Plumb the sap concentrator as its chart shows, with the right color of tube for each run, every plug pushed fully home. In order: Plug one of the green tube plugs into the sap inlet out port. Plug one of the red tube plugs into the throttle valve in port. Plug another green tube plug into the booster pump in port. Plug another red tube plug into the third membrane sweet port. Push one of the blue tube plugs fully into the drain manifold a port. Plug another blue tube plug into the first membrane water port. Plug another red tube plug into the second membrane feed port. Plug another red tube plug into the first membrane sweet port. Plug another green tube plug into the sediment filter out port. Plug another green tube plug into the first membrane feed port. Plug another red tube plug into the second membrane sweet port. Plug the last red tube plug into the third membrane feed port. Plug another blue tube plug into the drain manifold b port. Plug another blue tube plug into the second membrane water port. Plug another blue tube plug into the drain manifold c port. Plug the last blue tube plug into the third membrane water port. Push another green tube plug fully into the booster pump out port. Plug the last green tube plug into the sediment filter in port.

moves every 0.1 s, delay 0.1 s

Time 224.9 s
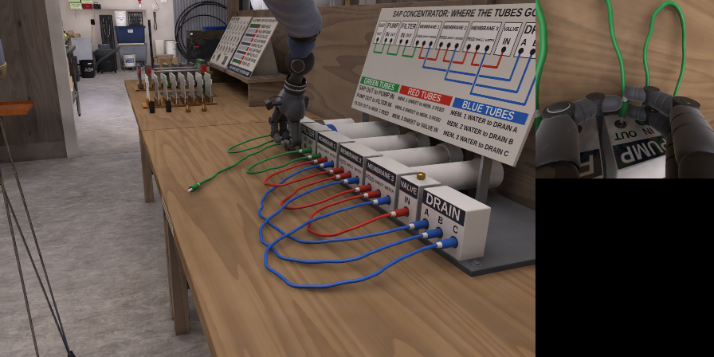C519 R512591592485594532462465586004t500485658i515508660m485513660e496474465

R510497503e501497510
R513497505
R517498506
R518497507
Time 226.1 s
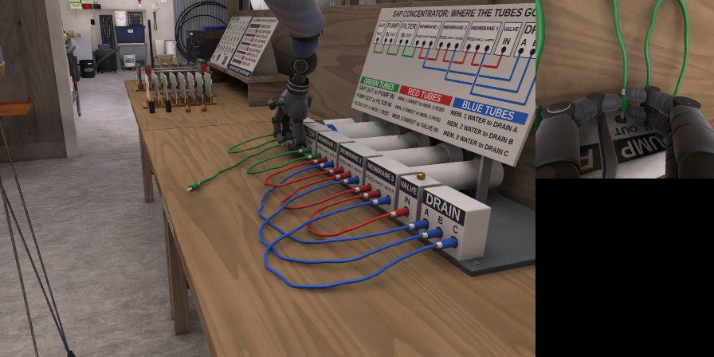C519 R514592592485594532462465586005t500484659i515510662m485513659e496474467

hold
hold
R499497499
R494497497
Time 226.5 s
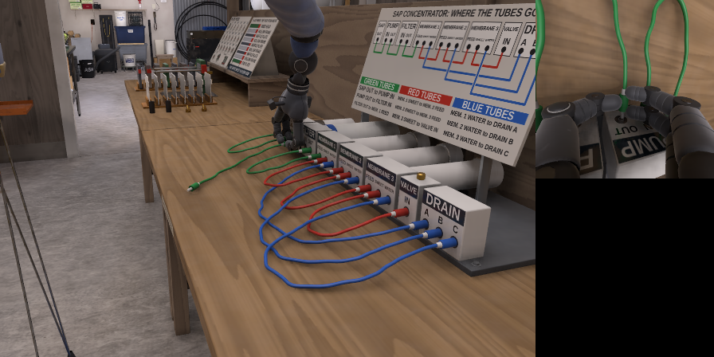C519 R514591592485594532462465586005t500484659i515509662m485513660e496474466

R491497497
R490497498
R491496498
R492497498
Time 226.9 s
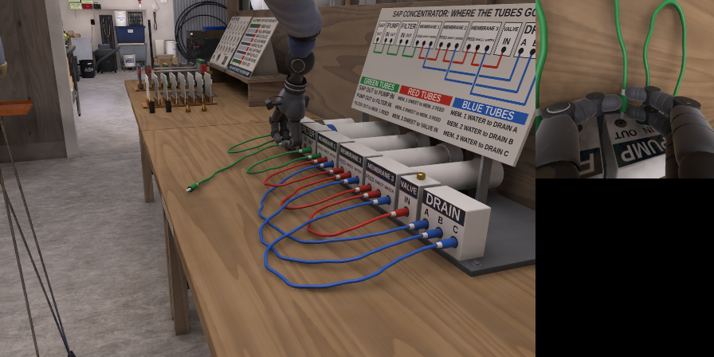C519 R512591591486594532462465586005t500484659i515509661m485512660e496474464

R495498499
hold
hold
R503497502495501501500
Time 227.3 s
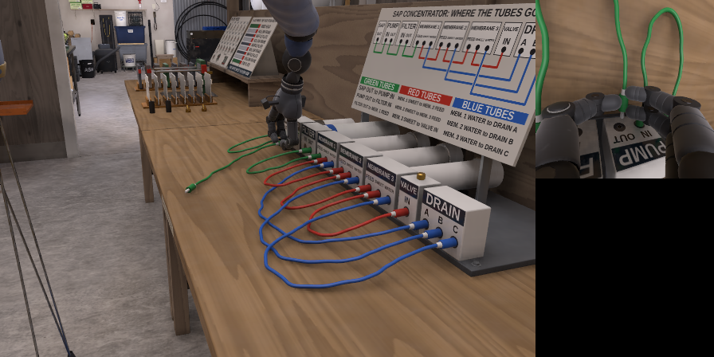C519 R510591591485594532462465586005t500484659i515509661m485512660e496474464

R507496503491502502500
R507496505494502501500
R505498503
R505497501
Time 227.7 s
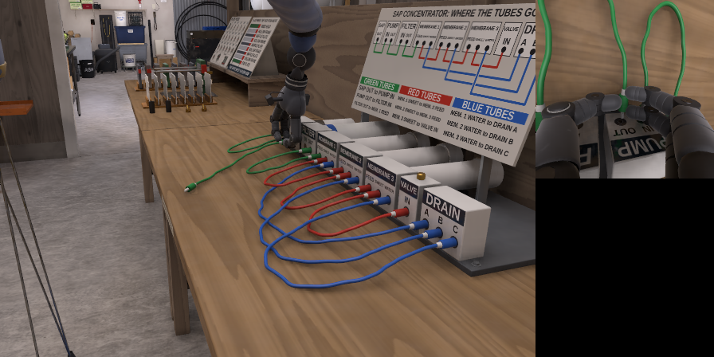C519 R513590592484596525465471589005t500484659i515509661m485512660e496472472

R505497502499500499500
R504499502
R504499503500499498500
R505498502
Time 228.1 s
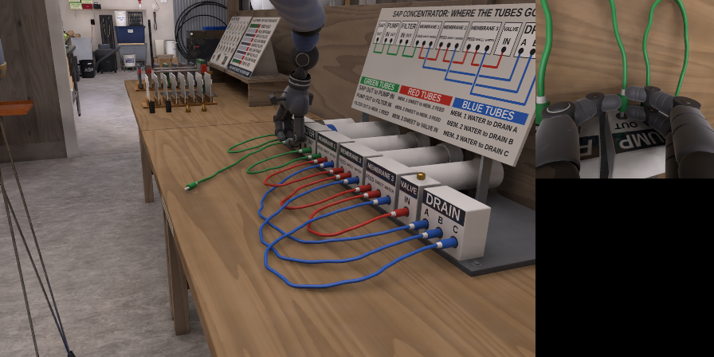C519 R516590592485596524465472589005t500484659i515509661m485512660e496472474

R505498502501499498500
R501498501
R498498500e500498501
hold
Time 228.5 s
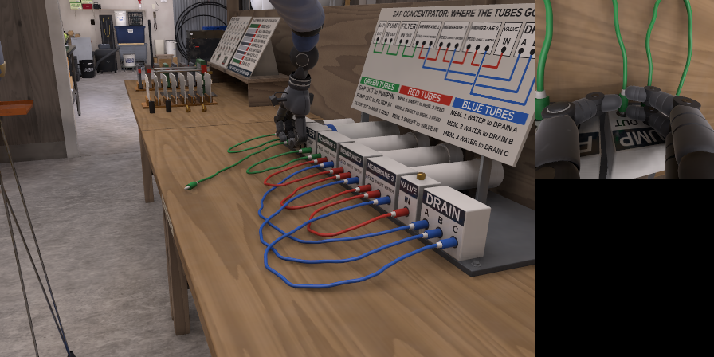C519 R516590592487596525462472588005t500484659i515509661m485512660e496471473

hold
R498497501
hold
Ri500484490m500486493
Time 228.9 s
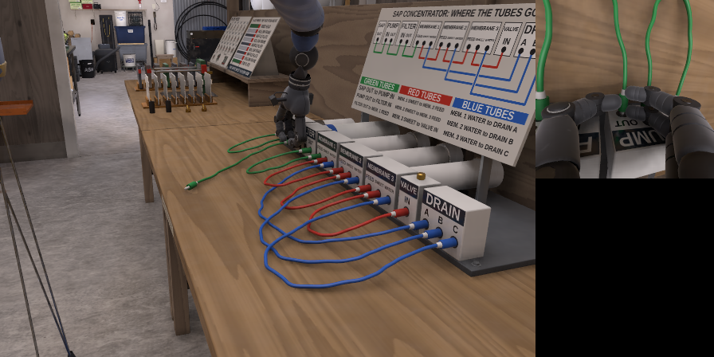C519 R516590592487596525463472589005t500484659i515509661m485512660e496471473

Rt500512492i500490493m500492495
Rt500502497i500503497m500502499
R498498500500499500500t500494499i500511498m500509500
Rt500493500i500512499m500510501
R496499499501501500500t500493501i500510501
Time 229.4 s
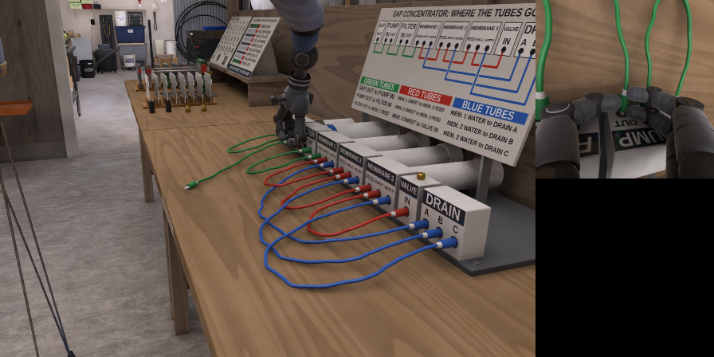C519 R516590592487596525462472588013t500481658i515515659m485517659e496470473

R494500498503502500500t500497501i500504501
R493500497504502499500m500501500
R493499497504502499500
R492499497503502500500t500501500
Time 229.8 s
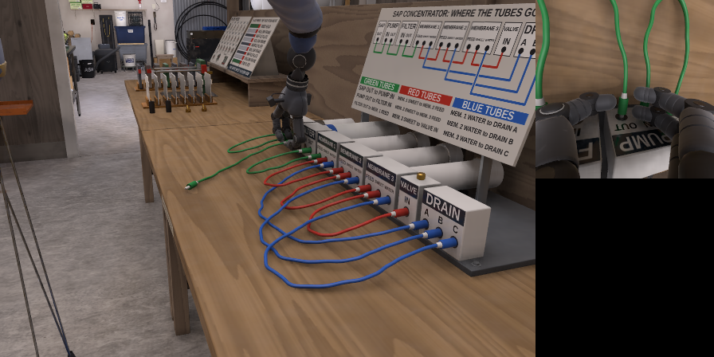C519 R514590592488595529464469588023t500476659i515522660m485522660e496472467

R493499498503502500500
R495499499
hold
R499498501501500500500
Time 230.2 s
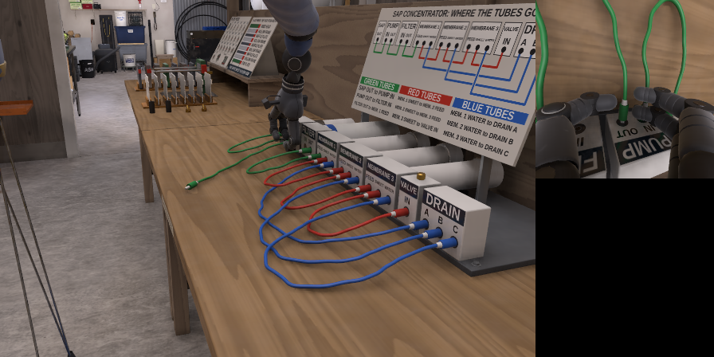C519 R512590591489594532466466588022t500477659i515522660m485522660e496474463

hold
hold
Rt500504500i500496500m500496500
R498499500t500505500i500495500m500495500
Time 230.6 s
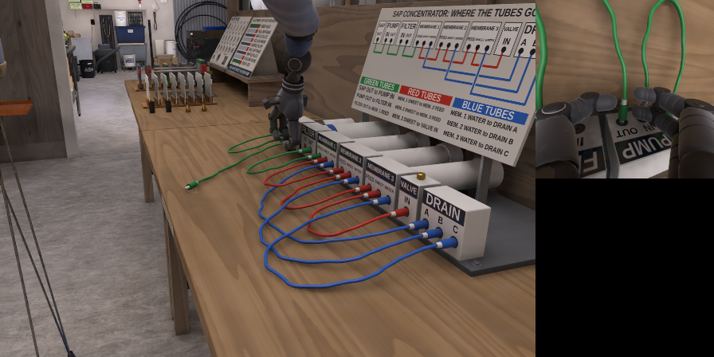C519 R512590591489594533466465587022t500477659i515522660m485522660e496474463

Ri500495500m500495500
Rt500504500i500495500m500495500
Ri500495500m500495500
Rt500503500i500495500m500495500
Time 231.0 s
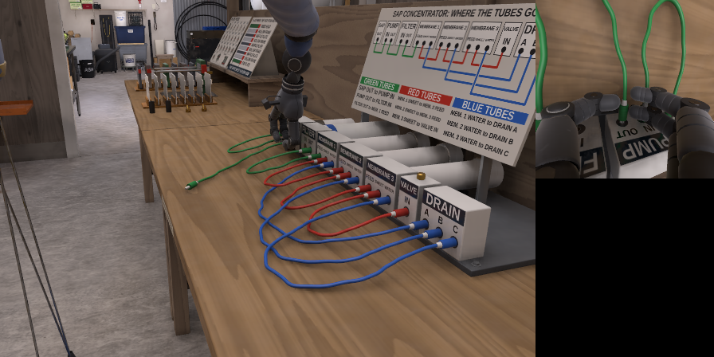C519 R512591591489594533466465587010t500483659i515515660m485516660e496474463

Rt500504500i500495500m500495500
Rt500504500i500495500m500499500
Rt500500499i500498499m500499499
Rt500505496i500496498m500494497
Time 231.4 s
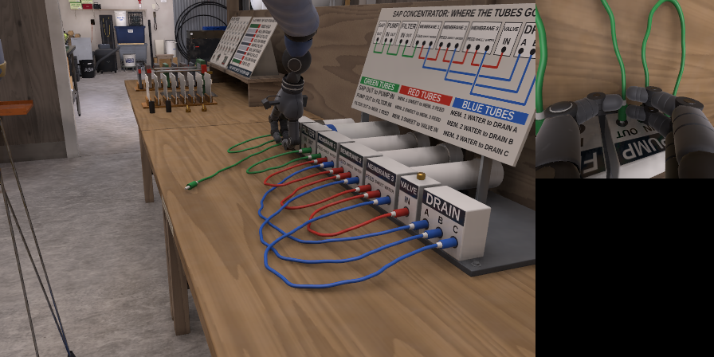C519 R512590591489594533466465587003t500486660i515510660m485513661e496474463

Rt500511492i500493495m500489494
Rt500515490i500489493m500486492
Rt500516490i500489494m500485492
Rt500516489m500484492
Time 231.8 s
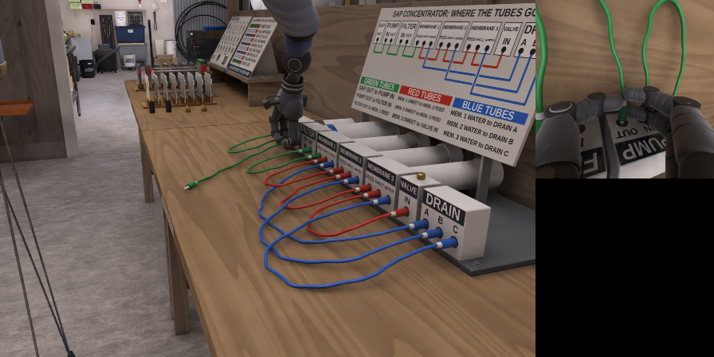C519 R512591591489594533466465587001t500486659i515506658m485513660e496474463

Rt500517489
Ri500490494m500483492
hold
R499498501t500517488
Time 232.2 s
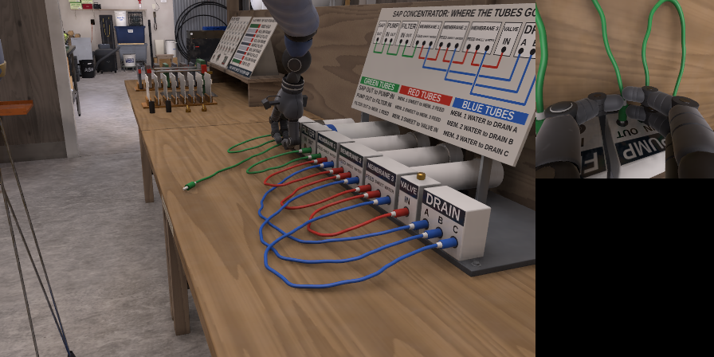C519 R512590591489594533466465587000t500487659i515505659m485513661e496474463

R502498502
R506498503
R510498504
R512498504
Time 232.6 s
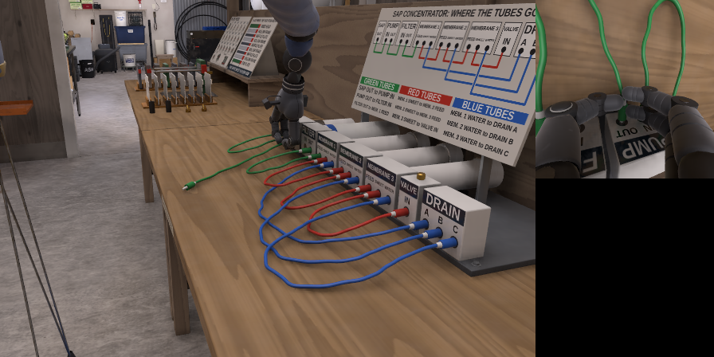C519 R513590591488594533466465587000t500487659i515505659m485512661e496474464

R511498504
R508498503
R506498502
R503498501
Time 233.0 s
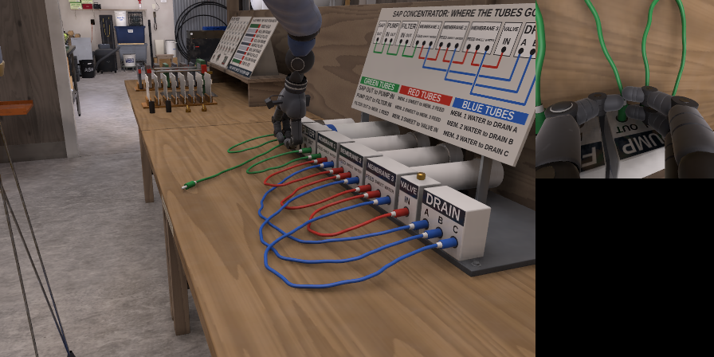C519 R514590592488594533466465587000t500487659i515505659m485512661e496474465

R501499500
R498499499
hold
hold
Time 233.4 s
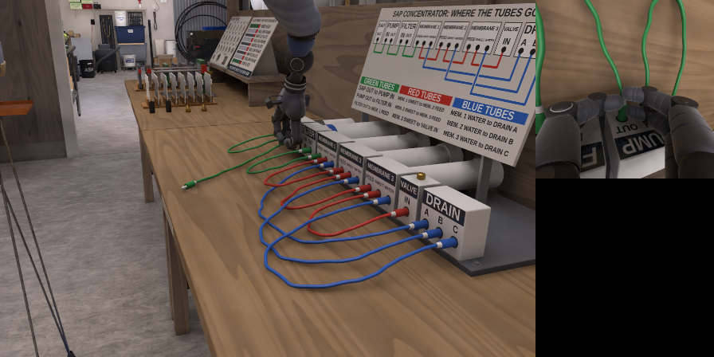C519 R514590592489594533466465587000t500487659i515505659m485512661e496474464

R498498500
hold
hold
hold
R498499500t500518488i500490493m500483491
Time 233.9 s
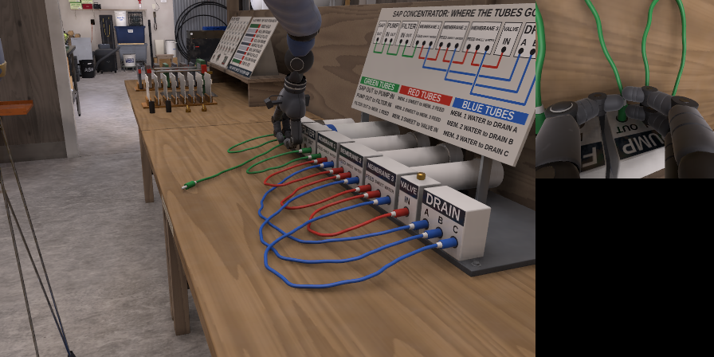C519 R514590592489594533466465587000t500487659i515505659m485512661e496474464

Rt500513491i500494495m500488493
R498500500500501500500t500502497i500505499m500498497
Rt500492499i500514501m500508499
Rt500490500i500515501m500510499
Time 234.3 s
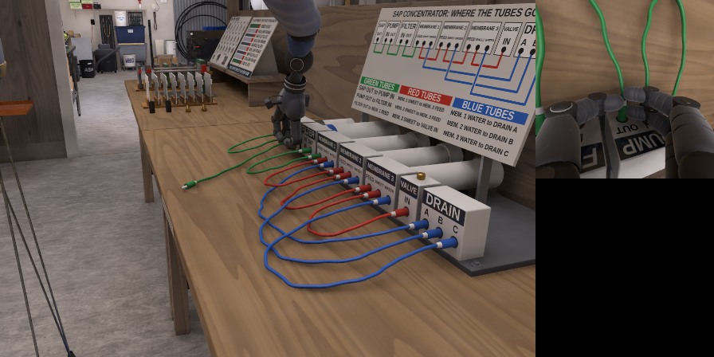C519 R514590592489594533467465588004t500486658i515511659m485514660e496474463

R498497499t500489501m500510501
R496489496499500499500t500495500m500505500
R492480493497501499500t500499500m500501500
R485475494491506498500
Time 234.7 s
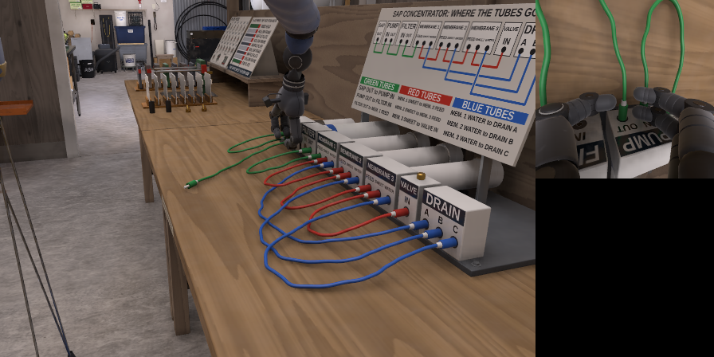C519 R512587590490594531467467589023t500476658i515522660m485522660e496472462

R479473496484511496500m500499500
R471474494479516496500e503472545
R467477486479520497500e502461546
R465486471485521499500
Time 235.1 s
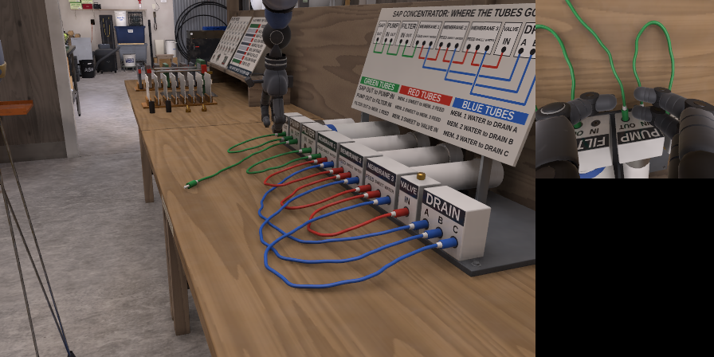C519 R501577585499600508488492599023t500477659i515522660m485522660e497459475

R465495457492520500500
R464502449496519501500e501486472
R465503450498519501500
R464503453499519501500
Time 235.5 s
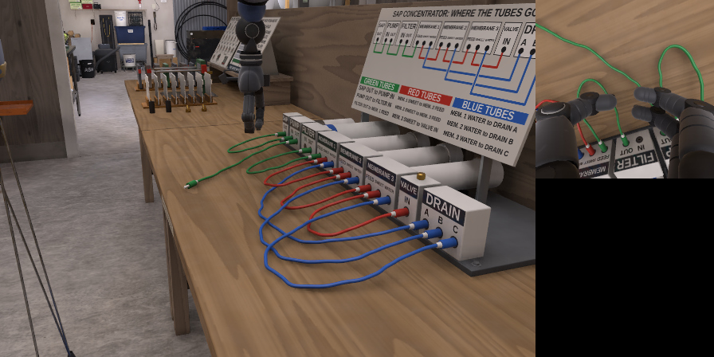C519 R486576565500600501518499598023t500477659i515522660m485522660e497454463

R464505452499519501500e498491464
R464504452499519501500e497489465
R464503452499518501500e495501459
R464505450499518501500e493510456
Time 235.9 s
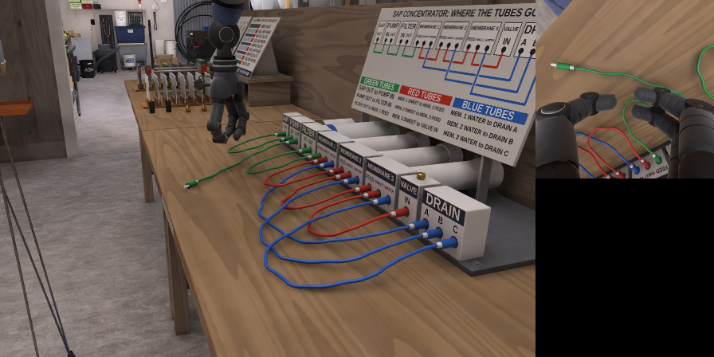C519 R471579543500600501545499589023t500477659i515522660m485522660e496453446

R466503451500519501500e490508458
R467504454499518501500e491508458
R469504459499516501500e490509464
R475503469499512500500e492507471
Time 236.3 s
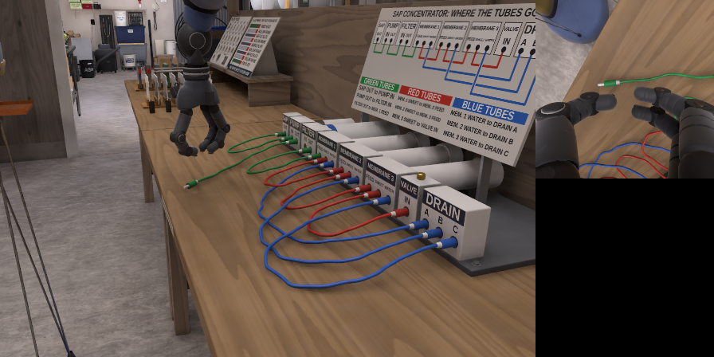C519 R457581523500600501568500574023t500477659i515522660m485522660e492457429

R484500480500508500500e493501480
R492500491e496499488
Re497503494
hold
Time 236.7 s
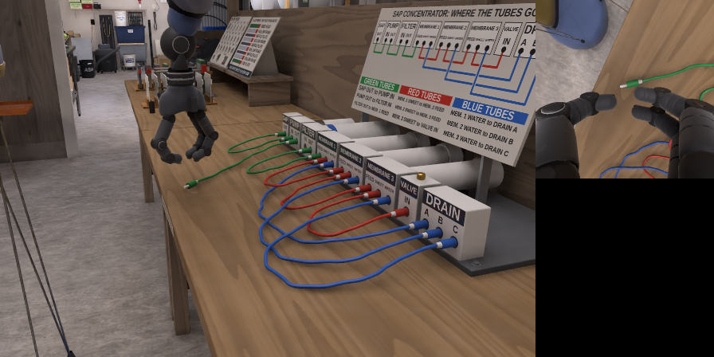C519 R453581517500600501573499568023t500477659i515522660m485521660e490457424

hold
hold
hold
R499498500
hold
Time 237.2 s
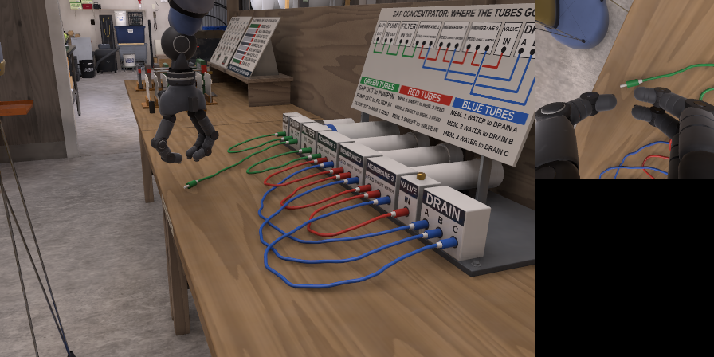C519 R453582517500600501573500569023t500477659i515522660m485521660e490457424

R499498500
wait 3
R499499500
R499499499 B500501500
R500499498 B500502500
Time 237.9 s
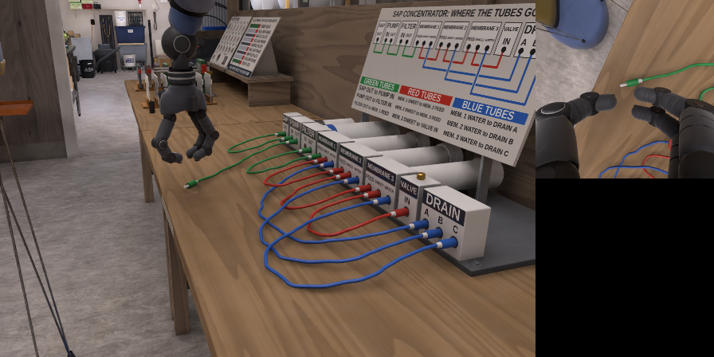C519 R453582517500600501573500569023t500477659i515522660m485521660e490457424

R500498498 B500503500
R501498497 B500504500
R501499496 B500505500
R502499495 B500506500
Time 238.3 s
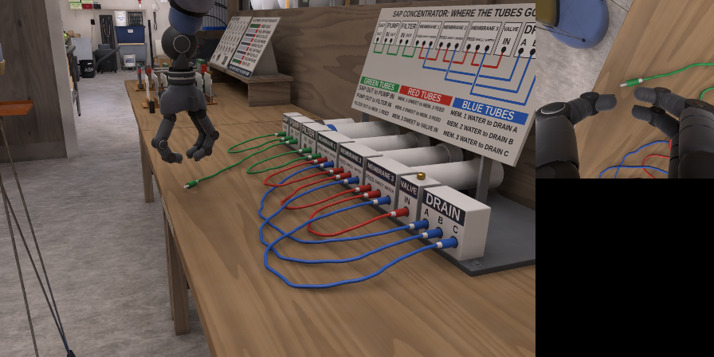C519 R453581517500600501573500569023t500477659i515522660m485521660e488457423

R503499495 B500507500
R503498494 B500508500
R503498494 B500508500
R503499493 B500509500
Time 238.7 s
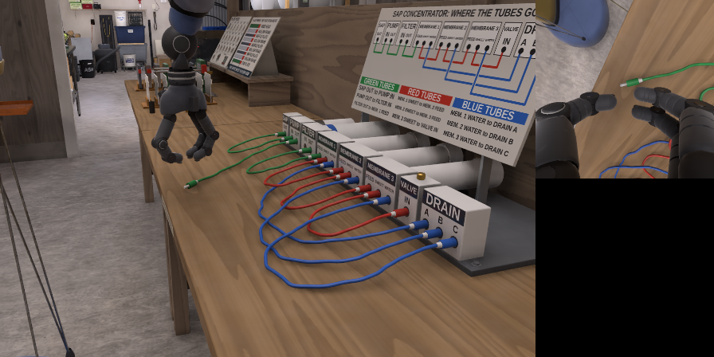C519 R453581517500600501573500569023t500477659i515522660m485521660e485457422

R504499492 B500510500
R504499492 B500511500
R505498491 B500511500
R505498490 B500512500
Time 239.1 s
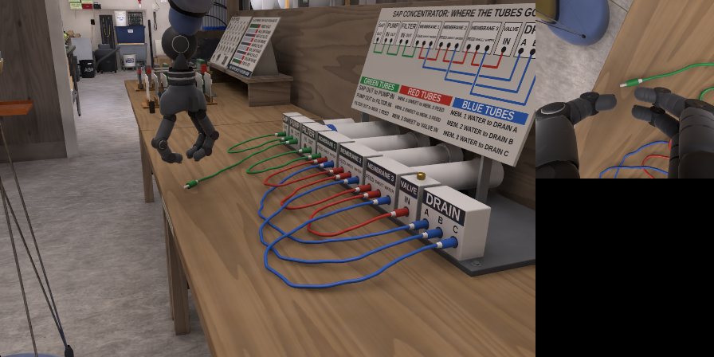C519 R453581517500600501573500569023t500477659i515522660m485521660e480457420

R505499490 B500513500
R506499490 B500513500
R506499489 B500514500
R506499488 B500515500
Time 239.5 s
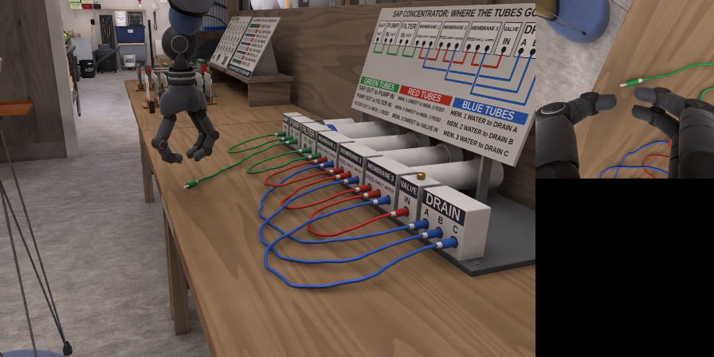C519 R453582517500600501573500569023t500477659i515522660m485521660e474457419

R506498488 B500515500
R507498488e491497485 B500515500
R508499488 B500515500
R508499488 B500516500
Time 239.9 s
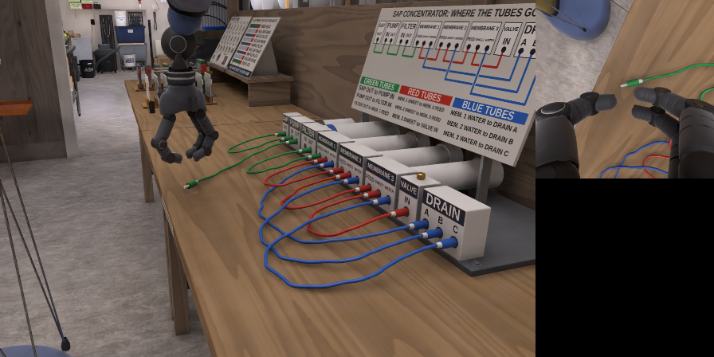C519 R453582517500600501573500569023t500477659i515522660m485521660e467456418

R508498487 B500516500
R507498487 B500516500
R507498487 B500517500
R508499487 B500517500
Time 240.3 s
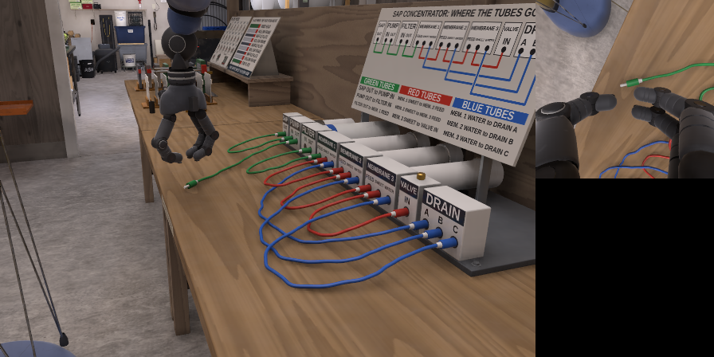C519 R453581517500600501573500569023t500477659i515522660m485521660e459456417

R508499487 B500517500
R508499486 B500517500
R508498486 B500517500
R508498487e490498487 B500517500
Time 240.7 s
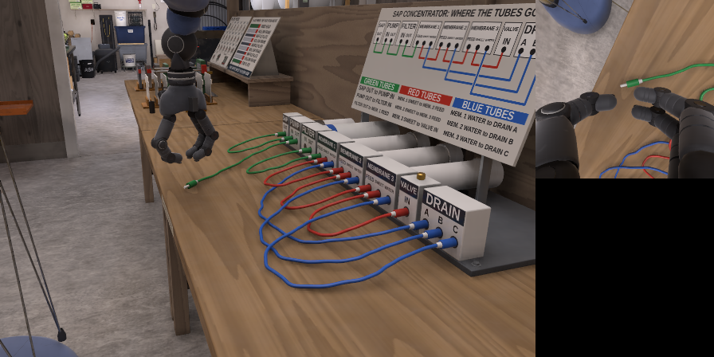C519 R453581517500600501573500569023t500477659i515522660m485521660e450456417

R508499487e491496489 B500517500
R508499487e490498488 B500517500
R508499486e489500487 B500517500
R508498487e489501487 B500516500
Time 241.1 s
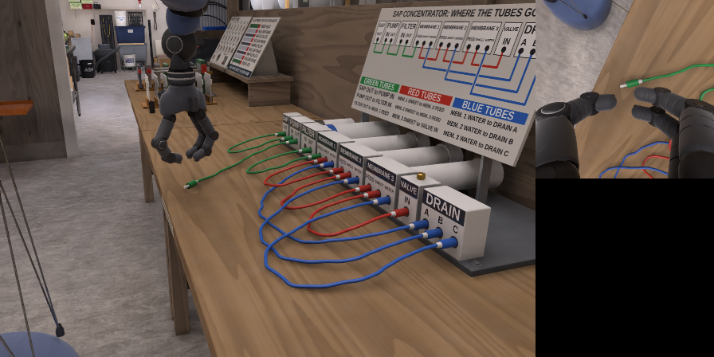C519 R453582517500600500573500569023t500477659i515522660m485521660e442455418

R507498488 B500516500
R507499487 B500516500
R507498488 B500515500
R507498489 B500515500
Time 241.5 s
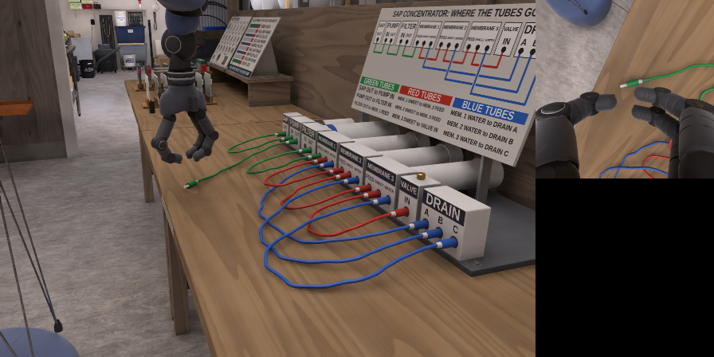C519 R453581517500600501573500569023t500477659i515522660m485521660e434455419

R507499489 B500515500
R506499489 B500514500
R506498489 B500513500
R506498489 B500513500
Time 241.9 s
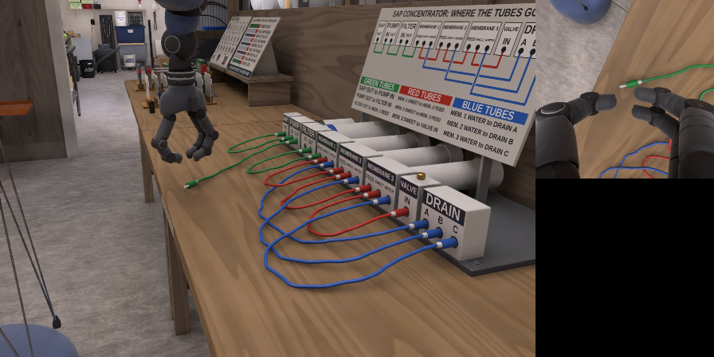C519 R453581517500600501573500569023t500477659i515522660m485521660e427455420

R505499490 B500512500
R504499492 B500511500
R505498492 B500511500
R505498492 B500511500
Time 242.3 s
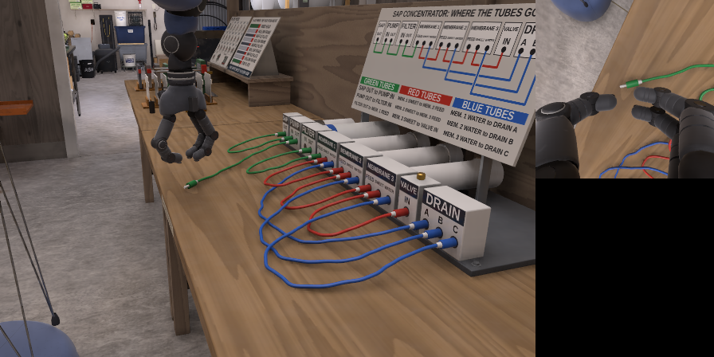C519 R453582517500600501573500569023t500477659i515522660m485521660e422455422

R504498493 B500510500
R503498494 B500508500
R502499494 B500507500
R502499494 B500507500
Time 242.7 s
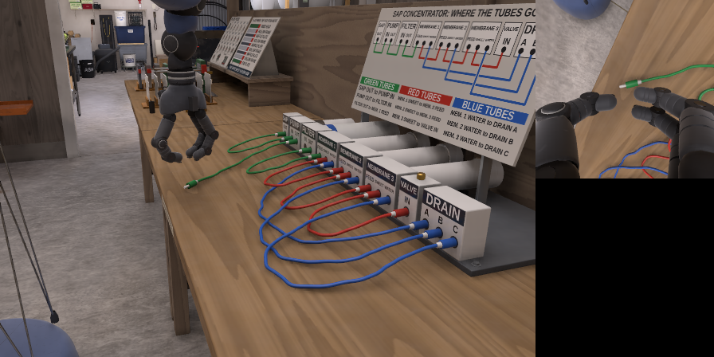C519 R453581517500600501573500569023t500477659i515522660m485521660e418455423

R502499495 B500507500
R501498496 B500505500
R501498497 B500504500
R501499497 B500504500
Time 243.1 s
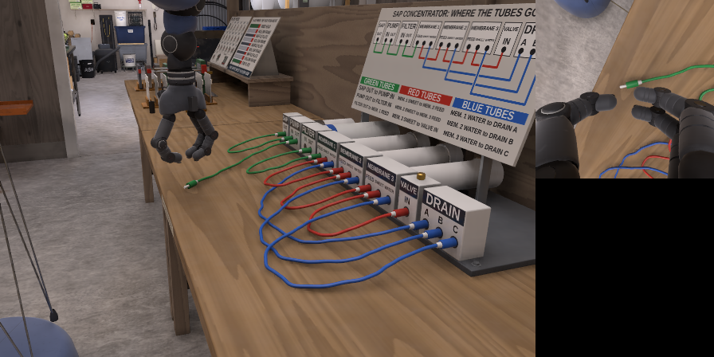C519 R453581517500600501573500569023t500477659i515522660m485521660e415456424

R500499498
B500501500
hold
R499498500
